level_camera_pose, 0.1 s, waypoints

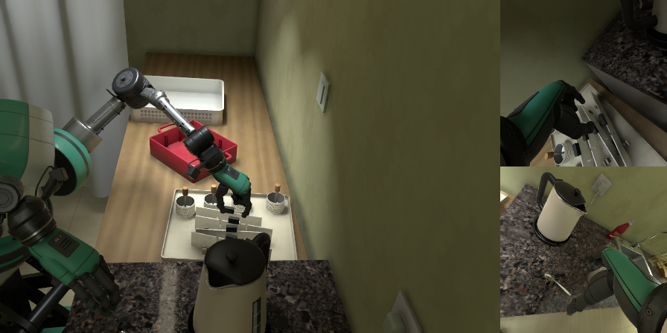R -238 651 529, -1 100 0, 96 1 -29, 96, tips 15 -12 123, 21 106 124, 4 106 125, -13 107 122, -28 104 102. L 21 790 931, 1 100 1, -97 1 23, 27, tips 15 -18 124, 15 -76 125, 6 -44 75, -10 -40 66, -21 -39 60. Base. Camera 960, 5 56 82, 100 -8 0
R440663382499600500596501471096t500500500i500500500m500500500r500500500l500500500 L505697483501600501403501523027t500500500i500500500m500500500r500500500l500500500 B500500500

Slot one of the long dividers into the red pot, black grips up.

R440663382500600500596500472096 L504706484501600501403501523027i501501500m501500500r500501500
